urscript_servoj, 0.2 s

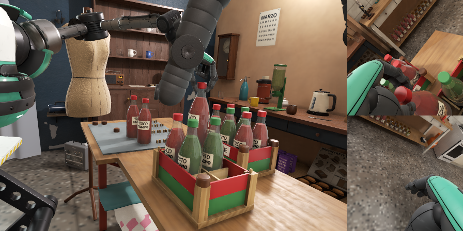R joints 69 118 -39 130 -87 73 -138, 355 -423 359, -1 1 -100, 94 -35 -1, 96, tips 15 -12 123, 21 106 124, 4 106 125, -13 107 122, -28 104 102. L joints 124 45 -108 102 82 -60 49, 567 123 312, 3 -1 -100, -98 22 -3, 20, tips 16 -29 124, 24 -63 125, 6 -65 126, -10 -43 56, -22 -42 51. Torso joints 263. Base. Camera 262 -520 368, 31 93 -21, 95 -31 6
servoj([1.2019, 2.0575, -0.6835, 2.2662, -1.5169, 1.2800, -2.4057]) # right
rq_move(0) # right
set_thumb([0.015, -0.012, 0.123]) # right
set_index([0.021, 0.106, 0.124]) # right
set_middle([0.004, 0.106, 0.125]) # right
set_ring([-0.013, 0.107, 0.122]) # right
set_little([-0.028, 0.104, 0.102]) # right
servoj([2.1722, 0.7891, -1.8863, 1.7794, 1.4259, -1.0548, 0.8480]) # left
rq_move(202) # left
set_thumb([0.016, -0.029, 0.124]) # left
set_index([0.024, -0.063, 0.125]) # left
set_middle([0.006, -0.065, 0.126]) # left
set_ring([-0.010, -0.043, 0.056]) # left
set_little([-0.022, -0.042, 0.051]) # left
set_torso([0.263])
set_base([0.000, 0.000, 0.0000])

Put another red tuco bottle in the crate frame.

servoj([1.2047, 2.0614, -0.6862, 2.2682, -1.5150, 1.2779, -2.4071]) # right
servoj([2.1676, 0.7919, -1.8876, 1.7866, 1.4166, -1.0520, 0.8551]) # left
rq_move(242) # left
set_thumb([0.018, -0.060, 0.111]) # left
set_index([0.022, -0.049, 0.120]) # left
set_middle([0.005, -0.047, 0.117]) # left
set_little([-0.021, -0.041, 0.051]) # left
set_base([0.000, 0.000, 0.0001])
